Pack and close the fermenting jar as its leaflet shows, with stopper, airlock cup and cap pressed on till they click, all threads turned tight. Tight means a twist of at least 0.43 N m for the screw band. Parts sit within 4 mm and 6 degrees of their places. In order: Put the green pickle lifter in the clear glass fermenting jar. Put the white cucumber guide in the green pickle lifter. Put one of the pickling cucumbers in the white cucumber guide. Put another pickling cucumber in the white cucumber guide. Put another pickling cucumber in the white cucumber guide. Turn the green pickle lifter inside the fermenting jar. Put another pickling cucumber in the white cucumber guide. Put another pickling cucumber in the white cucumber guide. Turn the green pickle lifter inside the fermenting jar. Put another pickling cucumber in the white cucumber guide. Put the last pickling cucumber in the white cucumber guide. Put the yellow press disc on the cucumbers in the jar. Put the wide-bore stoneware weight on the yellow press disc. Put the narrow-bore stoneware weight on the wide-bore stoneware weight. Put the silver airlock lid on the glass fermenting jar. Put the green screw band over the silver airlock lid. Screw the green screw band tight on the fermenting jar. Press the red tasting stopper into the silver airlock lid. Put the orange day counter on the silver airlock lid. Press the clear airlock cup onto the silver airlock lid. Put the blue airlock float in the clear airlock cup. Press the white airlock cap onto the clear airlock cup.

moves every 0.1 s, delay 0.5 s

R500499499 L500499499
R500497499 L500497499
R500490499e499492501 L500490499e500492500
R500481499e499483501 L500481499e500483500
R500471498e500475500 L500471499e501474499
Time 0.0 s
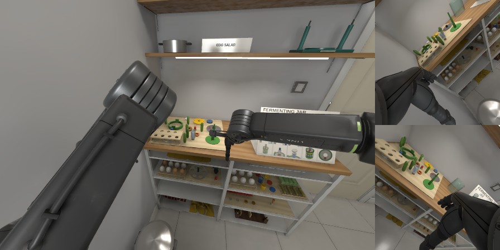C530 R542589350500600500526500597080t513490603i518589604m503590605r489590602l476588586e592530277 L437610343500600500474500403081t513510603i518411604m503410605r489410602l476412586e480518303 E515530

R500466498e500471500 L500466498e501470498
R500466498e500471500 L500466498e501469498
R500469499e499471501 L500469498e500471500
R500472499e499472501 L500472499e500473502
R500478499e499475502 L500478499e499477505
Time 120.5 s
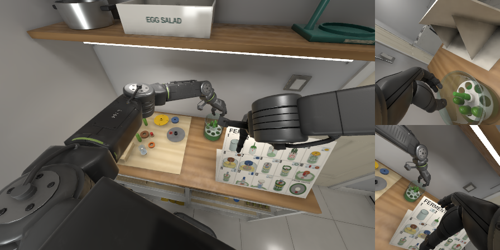C550 R543581307500600500540500591080t513490603i518589604m503590605r489590602l476588586e594503254 L543627376505598517402502520022t512478605i520443605m505443605r492467556l482467550e462565331 E524549

L499533497497497501500
L499536497
L499532498
L499526498
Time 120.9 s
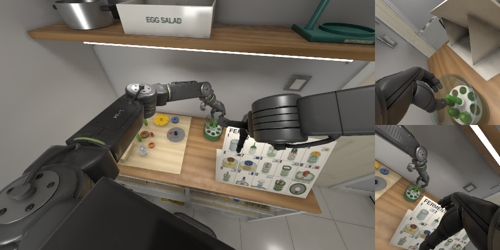C550 R543581307500600500540500591080t513490603i518589604m503590605r489590602l476588586e594503254 L541630375501600503400501503022t512478605i520443605m505443605r492467556l482467550e463566331 E524549

L499519498
hold
hold
hold
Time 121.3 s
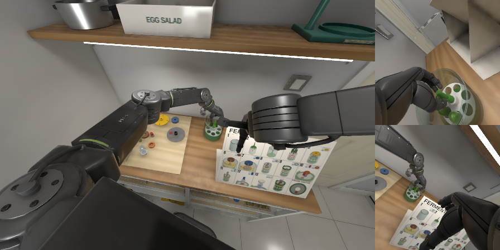C550 R543581307500600500540500591080t513490603i518589604m503590605r489590602l476588586e593503254 L541640374500600499400500500022t512478605i520443605m505443605r492467556l482467550e466573329 E524549

hold
hold
Lt500495500i500505500m500504500
hold
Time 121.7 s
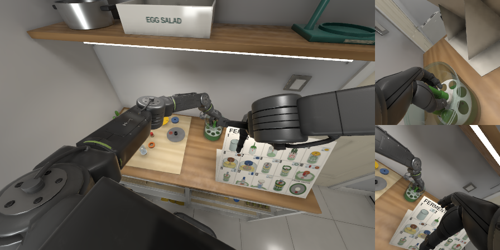C550 R543581307500600500540500591080t513490603i518589604m503590605r489590602l476588586e593503254 L541645374500600500400500501022t512478605i520443605m505443605r492467556l482467550e468576328 E524549

Lt500495500i500506500m500504500
Lt500496500i500504500m500505500
Lt500499500i500501500m501500500
Lt501492498i499504499m500502499r500500499
Lt501486495i499506497m500504498r500500497l500500498
Lt501491497i499504498m500502499l501500498
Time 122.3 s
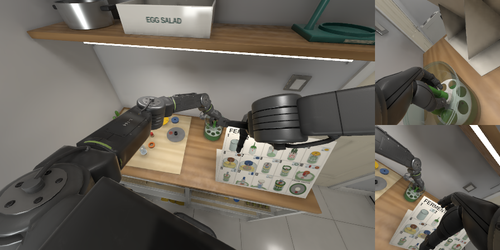C550 R543581307500600500540500591080t513490603i518589604m503590605r489590602l476588586e594503254 L541645374500600500400500501015t512474605i520447606m505446605r492467556l482467550e468576327 E524549

Lt501491497i499506498m500503499
L500499498t501490497i499508498m500503499r500500498l501500498
Lt501488496m500505498r500500498
Lt501487496i499509497r500500498l500500498
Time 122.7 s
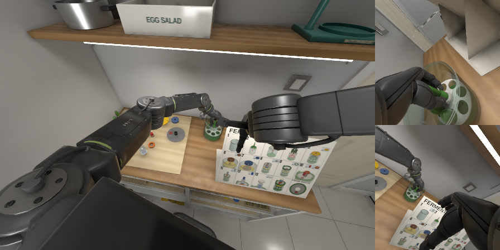C550 R543581307500600500540500591080t513490603i518589604m503590605r489590602l476588586e594504254 L541645374500600500400500501011t513473605i520449606m505448605r492467555l482467550e468576328 E524549

Lr500500498l500500498
Lt502486495r500500498
Lr500500498l500500498
L499498499r500499498l500499498
L499497499
L498496500500498500500
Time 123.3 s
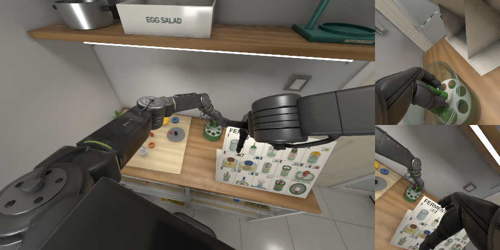C550 R543581307500600500540500591080t513490603i518589604m503590605r489590602l476588586e594504254 L541645374500600500400500500009t512471604i520450605m506450604r492467551l483467546e469576328 E524549

L499496499500495500500
L499497499501490500500r500499499l500499499e493492504
L499497498501485500500
L499497498501479500500
L499498498500473500500t502485495i498509497m499505498r499499499
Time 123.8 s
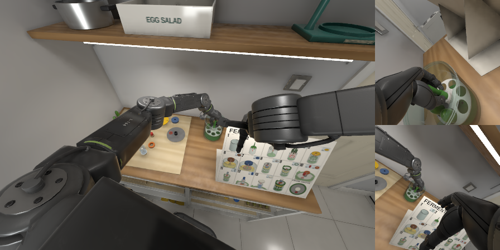C550 R543581307500600500540500591080t513490603i518589604m503590605r489590602l476588586e594503254 L541645374500600500400500500009t513471604i521450605m506450604r492466548l482466543e468576327 E524549

L500498497500468499500t503483494i497510497m499506498e499469507
L500498497500466499500t503482493i497511496m499507497
L500498497500465499500t503483494r500499500
L499498497499465499500t503484495m500506498e528458499
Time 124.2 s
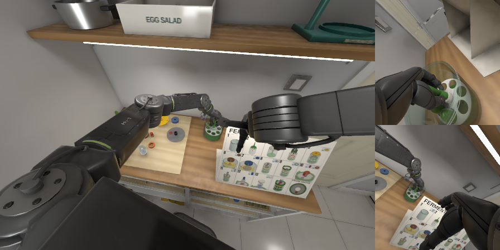C550 R543581307500600500540500591080t513490603i518589604m503590605r489590602l476588586e593503253 L541645375500600500401500490008t512471604i521450605m506450604r492465547l482465543e465573329 E524549

L499498497499464500500e522476498
L499498497499463500500t502486495i499510496m500504498e508498499
L500498498500459499500t502487495i499508497e498514499
L499497499501455499500t502489497i499507498m500502499
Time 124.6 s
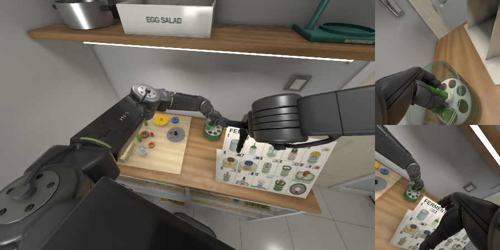C550 R543581307500600500540500591080t513490603i518589604m503590605r489590602l476588586e594503253 L541645374499600501407500462008t512470604i520449606m505450604r491464547l482465542e465566331 E524549

L499497500502453499500t502491497
L500497500502451500500t502490497i498508498
L501498499501451500500e523523491
L501498499501451500500t501491497i499507498
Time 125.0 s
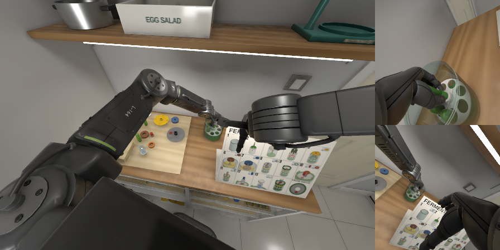C550 R543582307500600500540500591080t513490603i518589604m503590605r489590602l476588586e593503254 L541645374499600499431498428008t512471605i520450605m505451604r491464547l482465542e470557331 E524549

L500499498500455500500t501492498i499506498m501502499
L499500497500459500500t501493498m501501499l500500501
L499500497500465500500t502494498i499505498r500500501e532511485
L499499497500471501500t502494498
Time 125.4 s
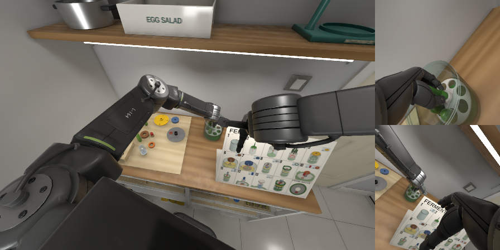C550 R543581307500600500540500591080t513490603i518589604m503590605r489590602l476588586e594503253 L541645374500600500473500404009t512471605i520449606m505450605r491464547l482465542e474562329 E524549

L499499497500478501500m500501500r500501502l501501501
L499499497500484501500t502491497i498507497m500502499r500501501
Lt502487496i498509497m499504498
Lt502486496m499505498r500499499l500499499
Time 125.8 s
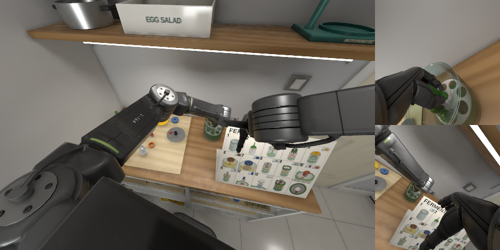C550 R543581307500600500540500591080t513490603i518589604m503590605r489590602l476588586e593503253 L541644375501600500514500401009t512472605i520450606m505450605r491464547l482465543e480566327 E524549

Lt503484495i498510497m499506498
Lt503484494i498511496m500506498r500499498
Lt503485495m500505498
Lt502488496i498509497m500504498
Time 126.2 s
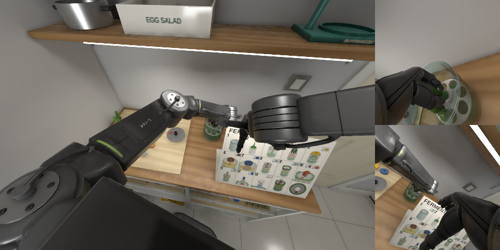C550 R543582307500600500540500591080t513490603i518589604m503590605r489590602l476588586e593503254 L541645374500600500541500409009t512472604i520450605m506450604r492465549l482466544e488569323 E524549

Lt502490497i498507498m500503499
L499500499t502491497m500502499
L499501499t502492498i499507498
L499501499t501493498i499506498m501501499
